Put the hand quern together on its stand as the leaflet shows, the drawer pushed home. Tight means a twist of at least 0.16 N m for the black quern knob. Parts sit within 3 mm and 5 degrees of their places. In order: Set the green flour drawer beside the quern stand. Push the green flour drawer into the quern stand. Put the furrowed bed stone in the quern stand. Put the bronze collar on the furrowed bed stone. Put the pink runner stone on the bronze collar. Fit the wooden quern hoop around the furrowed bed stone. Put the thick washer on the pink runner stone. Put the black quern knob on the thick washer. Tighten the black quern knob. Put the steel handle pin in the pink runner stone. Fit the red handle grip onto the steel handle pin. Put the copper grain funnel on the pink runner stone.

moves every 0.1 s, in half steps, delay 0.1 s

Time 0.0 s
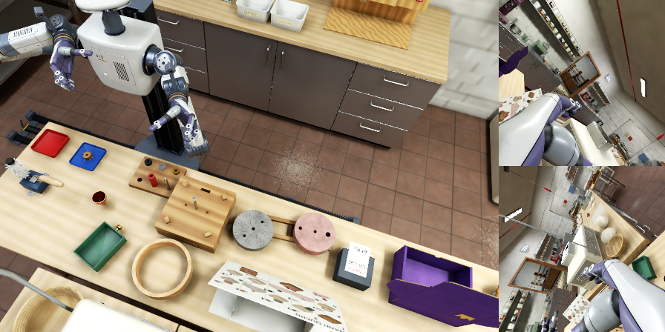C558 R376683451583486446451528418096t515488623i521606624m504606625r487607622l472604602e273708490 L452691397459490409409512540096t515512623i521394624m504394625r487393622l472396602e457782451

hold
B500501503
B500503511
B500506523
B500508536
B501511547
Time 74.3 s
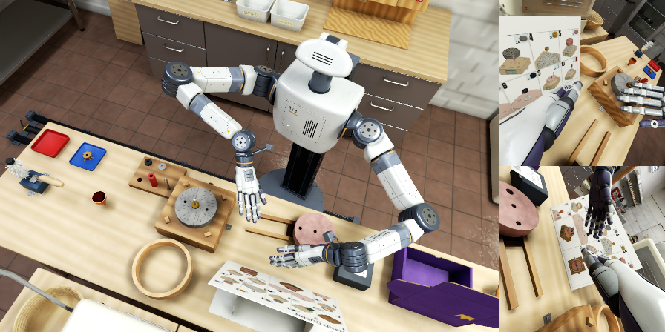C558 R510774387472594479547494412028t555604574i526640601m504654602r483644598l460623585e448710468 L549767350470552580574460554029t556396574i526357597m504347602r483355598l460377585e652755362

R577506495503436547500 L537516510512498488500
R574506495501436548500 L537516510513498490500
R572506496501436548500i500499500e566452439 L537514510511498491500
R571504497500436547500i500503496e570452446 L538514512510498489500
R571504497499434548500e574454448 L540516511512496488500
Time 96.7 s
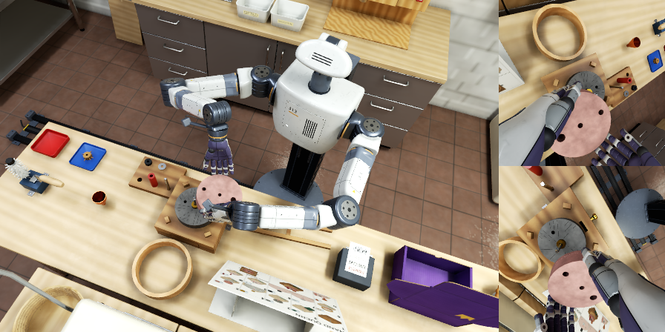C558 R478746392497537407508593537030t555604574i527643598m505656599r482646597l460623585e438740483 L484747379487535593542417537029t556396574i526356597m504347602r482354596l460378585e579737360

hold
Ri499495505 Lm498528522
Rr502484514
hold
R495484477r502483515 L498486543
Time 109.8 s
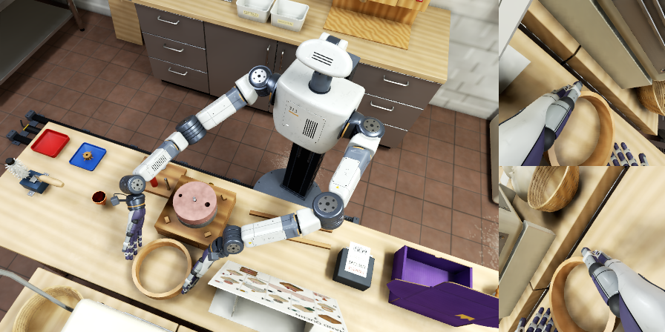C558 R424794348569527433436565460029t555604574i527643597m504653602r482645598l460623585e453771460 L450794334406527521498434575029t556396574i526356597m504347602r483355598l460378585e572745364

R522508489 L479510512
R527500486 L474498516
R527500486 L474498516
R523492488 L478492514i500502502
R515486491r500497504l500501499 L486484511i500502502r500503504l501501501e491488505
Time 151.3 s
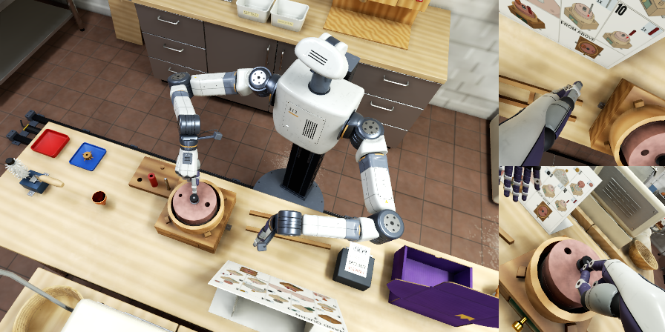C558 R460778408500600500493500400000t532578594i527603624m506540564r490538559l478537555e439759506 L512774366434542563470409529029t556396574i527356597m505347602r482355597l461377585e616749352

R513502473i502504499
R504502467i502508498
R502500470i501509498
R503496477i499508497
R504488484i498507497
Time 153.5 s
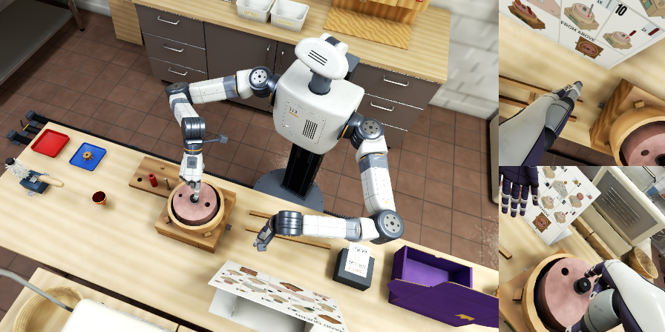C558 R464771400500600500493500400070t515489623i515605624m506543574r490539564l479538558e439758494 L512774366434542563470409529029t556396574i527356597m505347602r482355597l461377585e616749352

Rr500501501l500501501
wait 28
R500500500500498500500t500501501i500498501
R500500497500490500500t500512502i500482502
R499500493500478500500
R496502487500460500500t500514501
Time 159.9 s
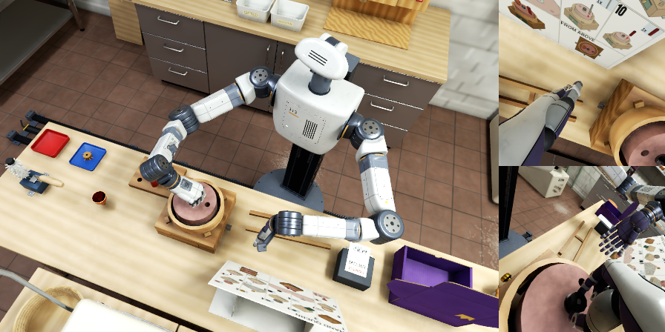C558 R461777388500600500597500476015t514523624i516564625m507544568r490540561l479540555e447759464 L512774366435542563470409529029t556396574i527356597m505347602r482355597l461377585e616749352

R500500503500538500500t503523494m500500497l500500498e486504537
R500500503500572500500m500500497r500501497l500501498
R499500501500602500500
R499500501499616499500t507523494m500501497l500501498
R500500500499620499500
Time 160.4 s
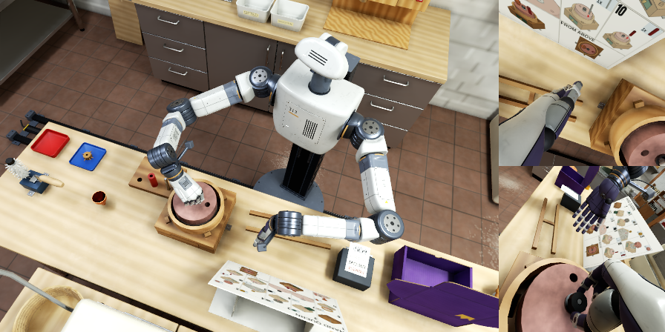C558 R461777388500600500562501421015t512524624i517564625m507544564r490541557l478541552e442761479 L512774366435542563470409529029t556396574i527356597m505347602r482355597l461377585e616748352

R501500501499620499500t508522494r499501499l500501499e491506548
R501500501500618500500
R503500500500620500500
R503500500499622501500t508522494r500502499
R503498500499604501500
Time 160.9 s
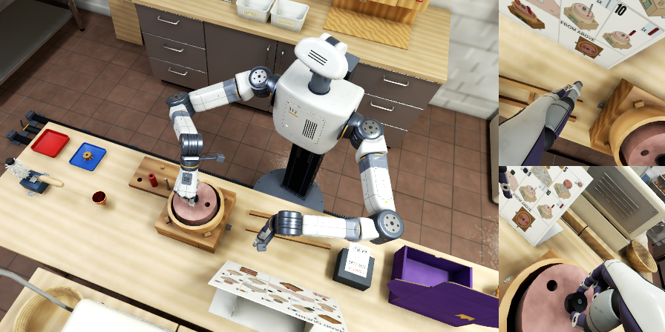C558 R461777388500600501464501407014t513525624i518564625m507545563r490542556l478542551e441762482 L512774366435542563470409529029t556396574i527356597m505347602r482355597l461377585e616749352

R500498500499582501500
R499498501499548501500
R499498501t511521494
hold
Rt513521494
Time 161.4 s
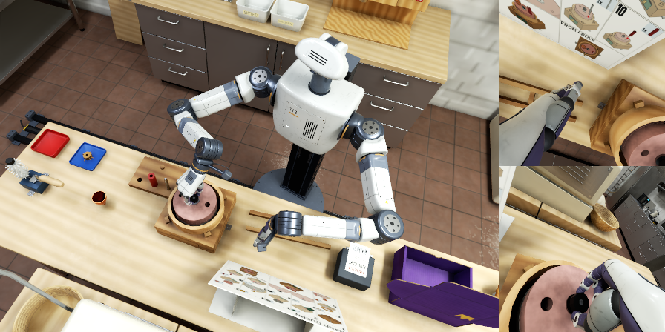C558 R461777388500600499431499427014t511525624i518563625m507545563r490543556l478542551e443762475 L512774366434542563470409529029t556396574i527356597m505347602r482355597l461377585e616748352

Rt512518495i500482494
Rt505508499i500493498
Rt499500500i500501500
Rt499498500i501503500
Rt500496500i501504500
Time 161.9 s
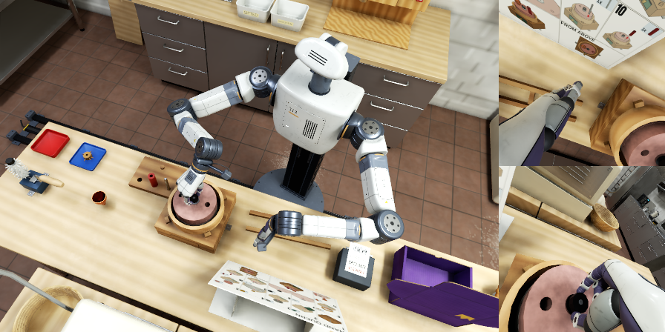C558 R461777388500600499431499427017t510523624i518565625m507545563r490543556l478542551e443762475 L512774366435542563470409529029t556396574i527356597m505347602r482355597l461377585e616748352

Rt500496500i500504500
Rt501497500m500500501r500499501l500500501
Rt502499500i498504500m500499505r500498504l501498503
Rt503500500m500499506r500499503l500499503
Rt503500500i498503500m500500506r500498506l501498505
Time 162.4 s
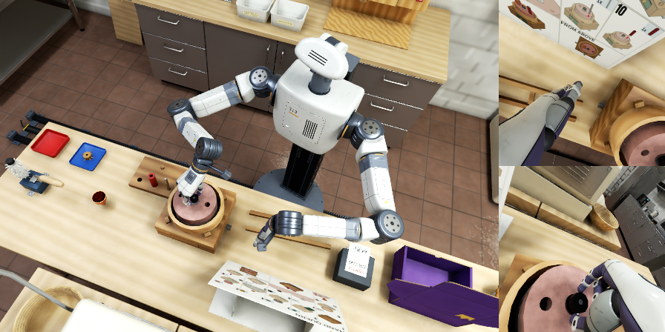C558 R461777388500600500431499427022t512520624i517571625m507544567r490542559l478540554e443762475 L512774366434542563470409529029t556396574i527356597m505347602r482355597l461377585e616748352

R500500500500496500500m500500506r500499504
R500500500500488500500t502500500m500500505l500500503
R500500500500476500500i499501500r500500502l500500502
R500500500500454500500m500500502r500500502
R500500500500432500500r500500502
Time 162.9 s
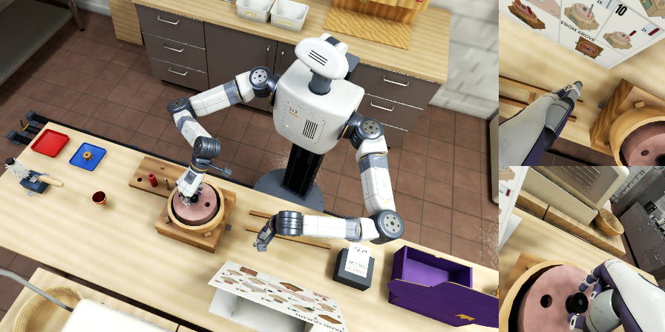C558 R461777388500600500445499416023t515520624i515573625m507544574r490540564l478539558e442762478 L512774366434542563470409529029t556396574i527356597m505347602r482355597l461377585e616748352

R500502500500420500500r500500502l501500501
R501500501500414500500
R503500500499414499500
R500500500499416499500
R500502500500422500500
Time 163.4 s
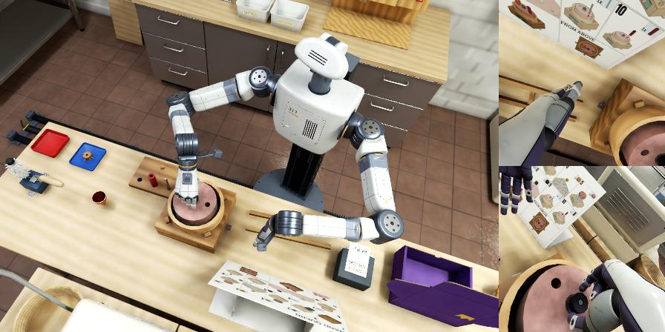C558 R461777388500600500515500401023t515520624i515573625m507544574r490540566l479539559e441762485 L512774366434542563470409529029t556396574i527356597m505347602r482355597l461377585e616749352

R500500500500434500500
R501500499500456500500
hold
hold
hold
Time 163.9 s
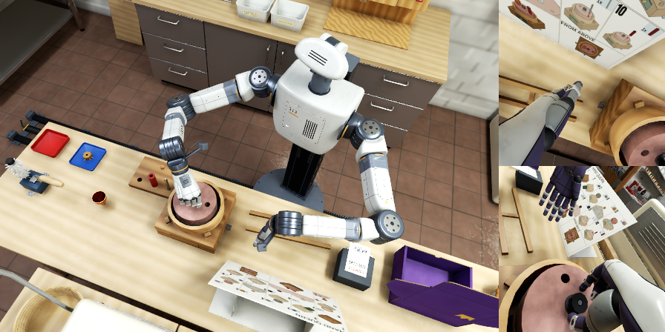C558 R461777388500600500546500411023t515520624i515573625m507544574r490540566l479539559e441762482 L512774366434542563470409529029t556396574i527356597m505347602r482355597l461377585e616748352

Rt500504500i500496500
R500500500
Rt500504500i500496500
Rt500499500i500496500
Rt500498500i500496500
Ri500496500
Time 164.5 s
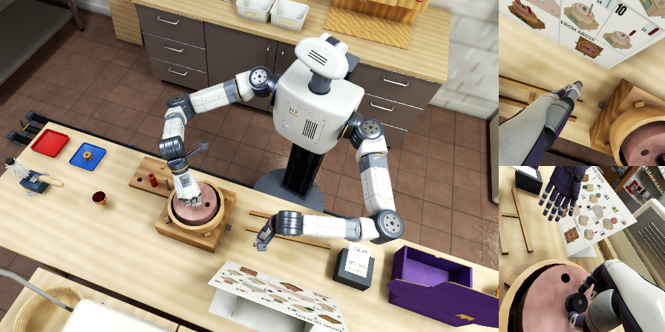C558 R461777388500600500545500411019t515521624i515568625m507544574r490540566l479539559e441762482 L512774366435542563470409529029t556396574i527356597m505347602r482355597l461377585e616748352

Ri500496500
Ri500496500
Ri500495500
Rt501507499i501494498m500500499
Rt501514498i502489496m500500497r500500497l500500497
Rt501511498i502491497
Rt500510498i501490497m500500497r500500497
R500500500500504500500m500500497r500500497l501501498
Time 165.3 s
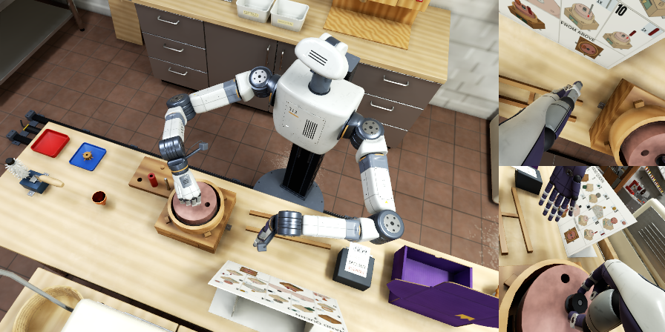C558 R461777388500600500545500411016t516523624i516564625m507544572r490540563l479539557e441762482 L512774366435542563470409529029t556396574i527356597m505347602r482355597l461377585e616748352

R500500500500512500500m500500497l501501498
R499500501500526500500m500500497r500500497l501501498
R499500501500538500500m500500497r500500497l500500498
R499500501500552500500
R499500501500562500500t503509499m500500497r500501497l500500498
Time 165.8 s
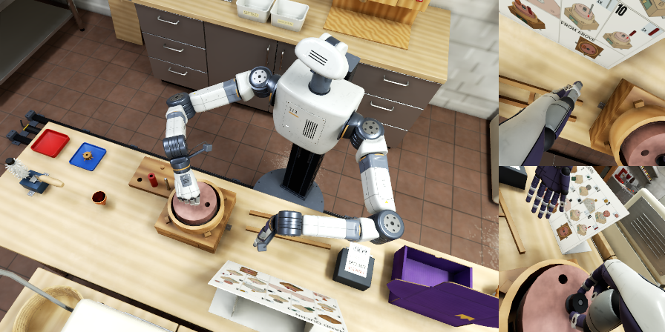C558 R461777388500600500526500403015t513523624i515563625m507544567r490540559l479540554e441762485 L512774366434542563470409529029t556396574i527356597m505347602r482355597l461377585e616748352

R499500501500566500500
R497498500500564500500t506511498i502488497m500500497l500501498
R497500500500554500500t507514497i502486496m500501498r499501499
R497500500500540500500t508516497i502484495
R499500501500522500500t510519496i502482494r499502499
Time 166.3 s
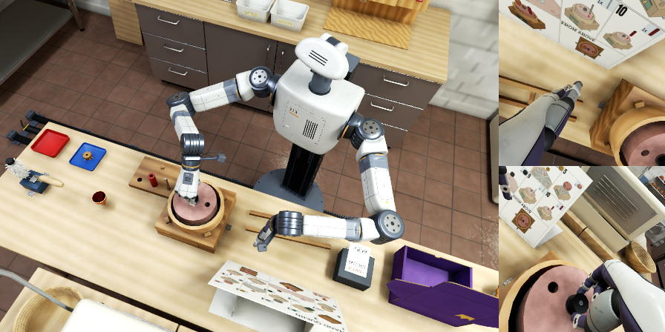C558 R461777388500600499475499403015t510523624i516563625m507545563r490542556l478541551e441762483 L512774366434542563470409529029t556396574i527356597m505347602r482355597l461377585e616748352

Rt511521495i502480493
R497500503t512523494i502480492
hold
R497500503500506500500t513525493i504479492
R497500503500516500500
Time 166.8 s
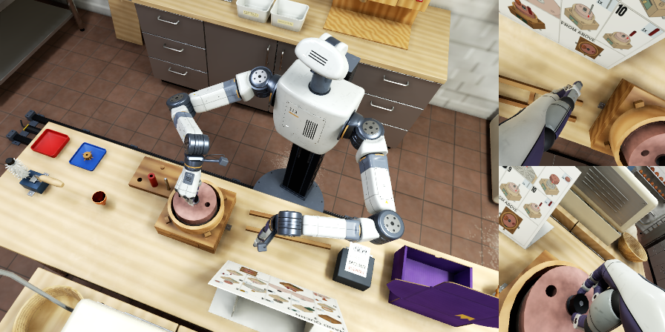C558 R461777388500600499470499405015t510523624i515562625m507545563r489543556l478541551e441762483 L512774366434542563470409529029t556396574i527356597m505347602r482355597l461377585e616748352

R497500503500526500500t513526492i503478491
R500500500500532500500
R500500500501534501500e502492482
R497500503503536500500t517526492
R491500506501530501500t508523493i503479492
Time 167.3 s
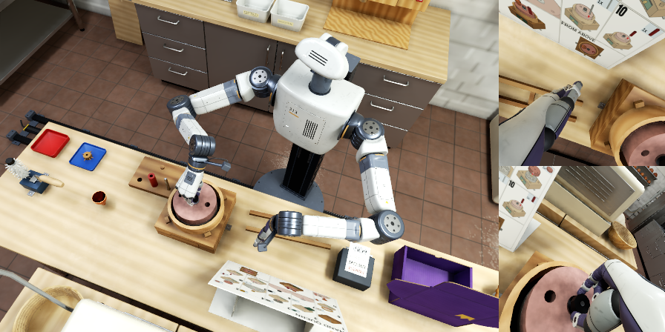C558 R462777387500600499449499414013t517526624i515562625m507545563r489543556l478541551e442761478 L512774366434542563470409529029t556396574i527356597m505347602r482355597l461377585e616748352

hold
R493498510500506500500t495511496i504479491
R491498511t494511497i504479491
Rt494511497
R494498508t496507498i501487495
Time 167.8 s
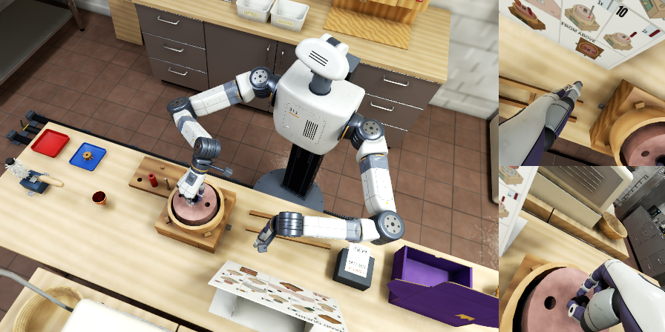C558 R462777387500600499441499420004t525534622i516560624m507545563r489543556l478541551e442761477 L512774366434542563470409529029t556396574i527356597m505347602r482355597l461377585e616748352

R503498503t499502499i499498499
R510494496t500499500i499502500
R516486493t500496500i500503500
R517472489t499491501i500509500m500500502r500499501l500499501
R511454492t495490502i500510501m500501504r500499502l501498503
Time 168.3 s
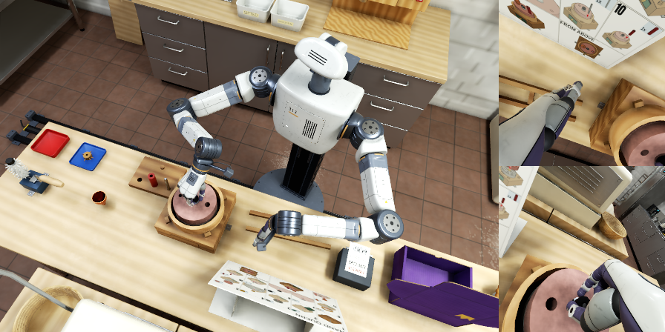C558 R464775386500600499440499420007t524532622i515563624m507545563r489543556l478541551e443760473 L512774367435542563470409529029t556396574i527356597m505347602r482355597l461377585e616748352

R496444507494510497500t493492502m499500506r500498506l501498505
R467454538479530493500t493495501m499500506r500499504
R444474566463550488500i500502500m500499505r500499507
R434498579455560486500t497498500m500500502l500500502
R432518582451564484500m500500502r500499503
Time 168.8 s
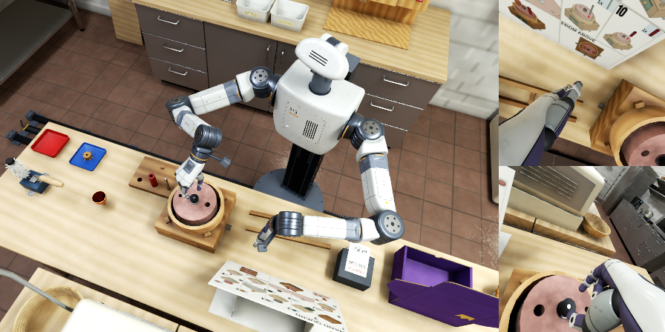C558 R457765393503598481422490438022t516522624i515573625m506545571r490540563l479539556e440761486 L512774366434542563470409529029t556396574i527356597m505347602r482355597l461377585e616748352

R434534579451564484500m500499503r500500502l500500502e501524632
R436544577451566484500m500500502
R436554577451566484500m500500501l501500502
R437562576452564486500m500500501
R443570570455560486500
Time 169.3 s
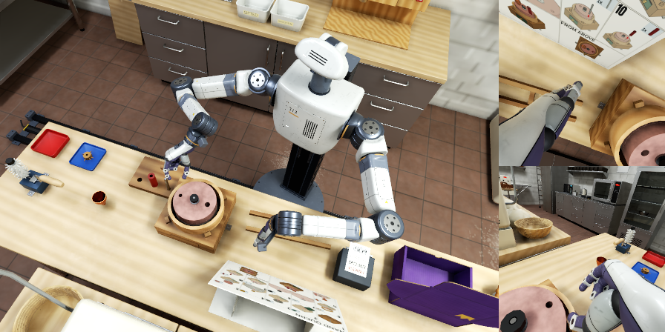C558 R440774411493581441401488495023t515521624i515573625m506544573r490540566l479539559e443766518 L512774366434542563470409529029t556396574i527356597m505347602r482355597l461377585e616749352

R452568559462552487500
R464556544472538491500e514492545
R477536528483524494500
R490518513492512497500
hold
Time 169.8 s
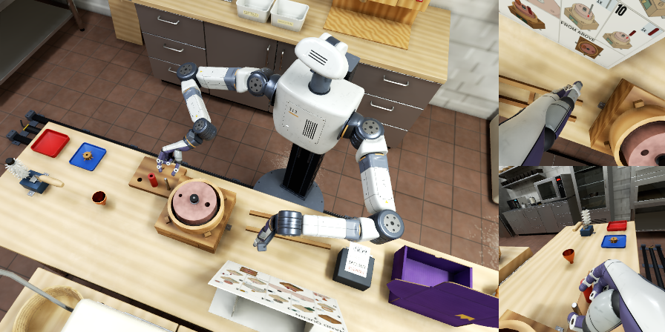C558 R430787423476565428405500531023t515521624i515573625m506544574r490540566l479539559e446764529 L512774366434542563470409529029t556396574i527356597m505347602r482355597l461377585e616748352

hold
hold
R497514494
R494530489
R494546483
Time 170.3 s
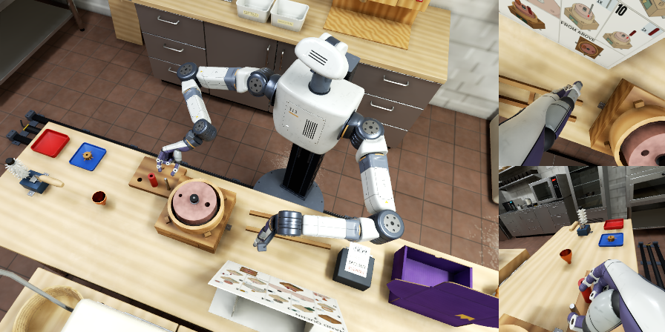C558 R430789422475564427405500532023t515521624i515573625m506544574r490540566l479539559e447766528 L512774366434542563470409529029t556396574i527356597m505347602r482355597l461377585e616748352

R493548482
R496542484
R496530490
R499516496500500497500
hold
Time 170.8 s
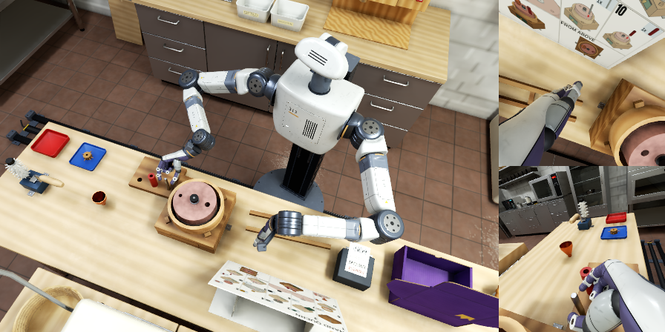C558 R428799419476564427405500532023t515521624i515573625m506544574r490540566l479539559e448772526 L512774366435542563470409529029t556396574i527356597m505347602r482355597l461377585e616748352

R500498500500500500500
hold
hold
Rt500504500i500496500
hold
Rt500504500i500496500
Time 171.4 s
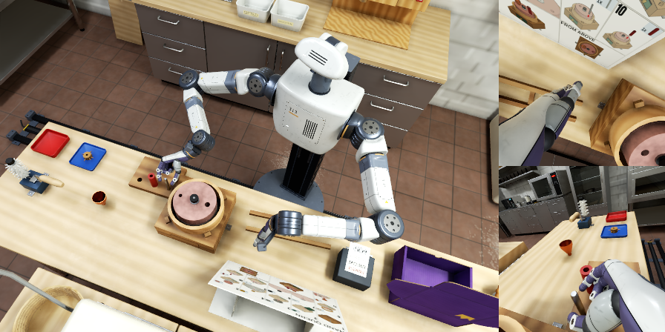C558 R428799419476564427405500532020t515522624i515572625m506544574r490540566l479539559e448772526 L512774366435542563470409529029t556396574i527356597m505347602r482355597l461377585e616748352

Rt500504500i500496500
Ri500496500
Rt500503500i500496500
Rt500504500i500495500
Ri500495500
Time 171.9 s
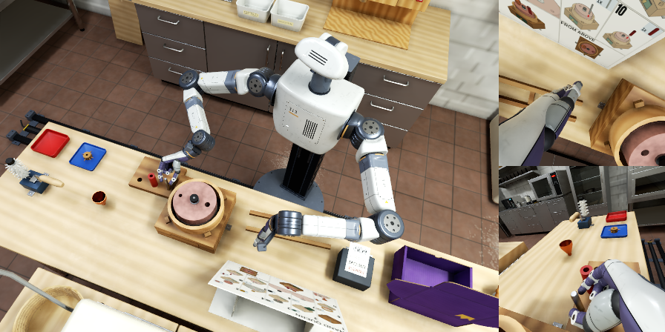C558 R428799419476564427405500532012t515527624i516566625m506544574r490540566l479539559e448772526 L512774366434542563470409529029t556396574i527356597m505347602r482355597l461377585e616748352

Rt500504500i500495500
Rt499503500i500495500
Rt499504500i500495500
Rt500504500i501495500
Rt500504500i500495500
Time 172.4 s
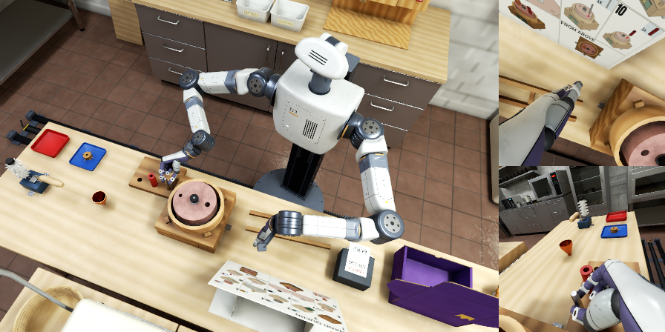C558 R428799419476564427405500532003t515533624i516558626m506544574r490540566l479539559e448772526 L512774366434542563470409529029t556396574i527356597m505347602r482355597l461377585e616748352

Rt500501499i500497499
Rt501506498i501493497m500500499r500500498l500500499
Rt501510497i502490496m500500497r500500497l500500497
R500498500t501512496i502490496l501500497
R500482500m500500497r500500497
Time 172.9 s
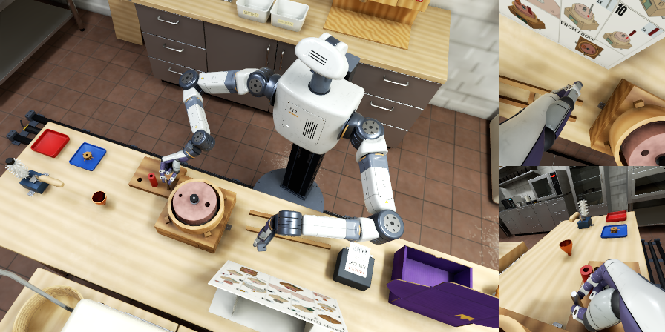C558 R428799419476565428405500532001t515534624i516556625m506544572r490540564l479539557e448772526 L512774366435542563470409529029t556396574i527356597m505347602r482355597l461377585e616748352

R499462499m500500497r500500497l501501498
R503438494500498500500t501511497i501489496m500500497l500500498e487478493
R507422490500496500500m500500497r500500497l500500498
R516410479500490500500m500500497l500500498
R524408468500486500500t502511497m500500497r500501497l500501498
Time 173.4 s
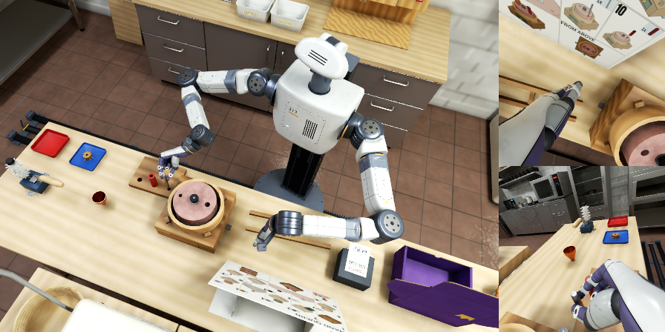C558 R429785417477565427405500530001t514534624i516556625m506544568r490540560l479539554e445768523 L512774366435542563470409529029t556396574i527356597m505347602r482355597l461377585e616748352

R531408458500482500500
R534412452500480500500m500500497r500501498l500501498
R538416448500478500500e485496431
R540424444500476500500m500501497r500501498l500501499e486490426
R544440439500474500500
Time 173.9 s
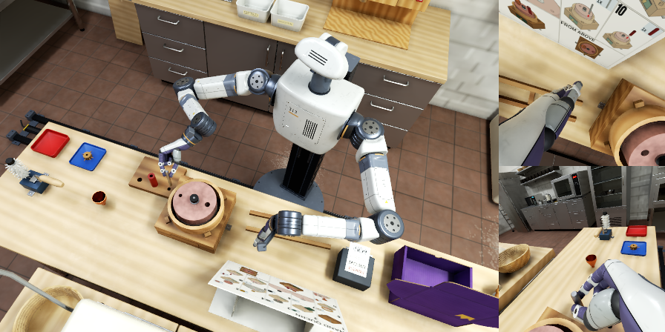C558 R438763406490565425401500514001t515534624i516556625m507544564r490541557l478541551e442768507 L512774366435542563470409529029t556396574i527356597m505347602r482355597l461377585e616749352

R546460438499474501500
R533496456499482499500r500501499
R516518476499490499500
R503520494
hold
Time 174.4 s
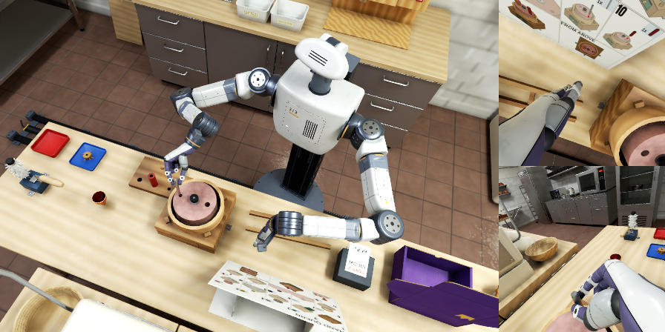C558 R447759394502565424400501498001t515534624i516556625m507545562r490543556l478541551e442770498 L512774366435542563470409529029t556396574i527356597m505347602r482355597l461377585e616749352

hold
hold
R503504500
R503508503497500500500
R503510503
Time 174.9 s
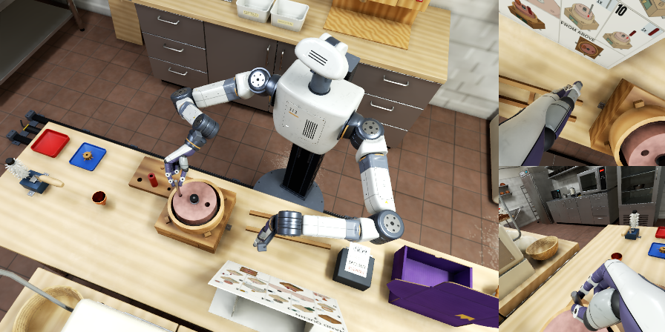C558 R447760395502564424400501498001t515534624i516556625m507545562r490543556l478541551e442771499 L512774366434542563470409529029t556396574i527356597m505347602r482355597l461377585e616749352

R501510501
R500510500
R499510499
R500506500
hold
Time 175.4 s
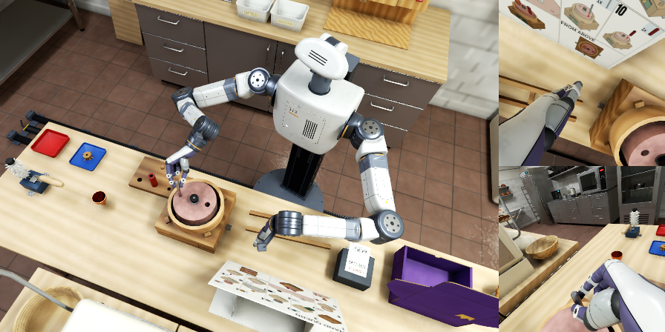C558 R447763395502564423400501498001t515534624i516556625m507545562r490543556l478541551e443772500 L512774366434542563470409529029t556396574i527356597m505347602r482355597l461377585e616749352

hold
R500500500
R500502500
R500516500
R500530500
R500534500
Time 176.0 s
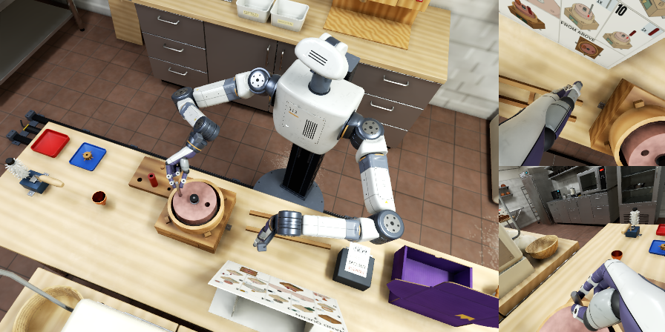C558 R447765395502564423400501498001t515534624i516556625m507545562r490543556l478541551e443773501 L512774366434542563470409529029t556396574i527356597m505347602r482355597l461377585e616749352

R500526500
R500514500
hold
R500500500
hold
Rt501508498i501492498
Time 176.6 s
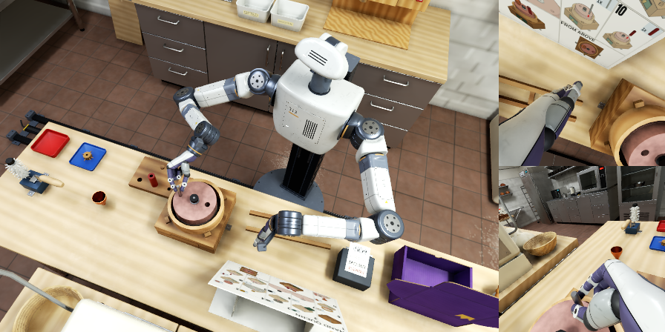C558 R447769395502564423400501498001t515534624i516556625m507545562r490543556l478541551e444774503 L512774366434542563470409529029t556396574i527356597m505347602r482355597l461377585e616749352

R500500503t500503499i500497499
R500498503t500499500i500501500
R500498503t500497500i500503500
R500496503t500495500i499505500e496490504
R499494504t500493500i499509500m500499505r500500503l500500503
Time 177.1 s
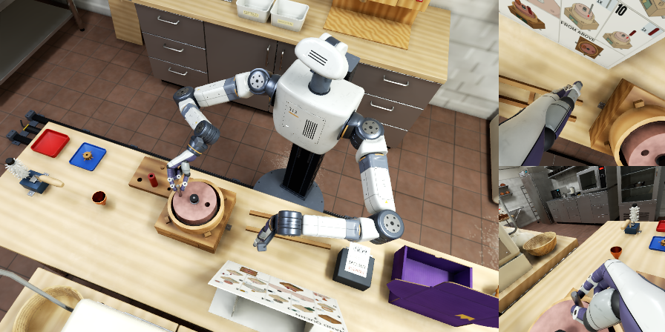C558 R447769395502564423400501498006t515531624i516559625m507545562r490543556l478541551e444774503 L512774366434542563470409529029t556396574i527356597m505347602r482355597l461377585e616749352

R499486507t500496500i499507500m500499504r500499504l500499503
R500472514m500499507r500498507l501498506
R500456523m500500503r500499504
R500454523m500498505r499501503l500500503
R500462520m500499504r500500502l500500502
